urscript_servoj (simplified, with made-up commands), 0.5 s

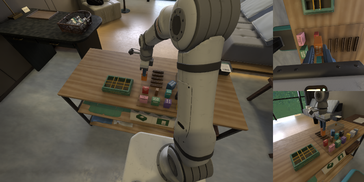R joints -24 26 106 0 48 -65, 527 211 217, 0 0 -100, 100 -1 0, 22. Torso joints 549. Base. Camera -6 163 770, 56 11 -82, 19 -98 0
servoj([-0.4251, 0.4621, 1.8428, -0.0034, 0.8383, -1.1308])
rq_move(205)
set_torso([0.549])
set_base([0.000, 0.000, 0.0000])

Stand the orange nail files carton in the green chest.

servoj([-0.5977, 0.6439, 1.6614, 0.0029, 0.8354, -0.9624])
rq_move(212)
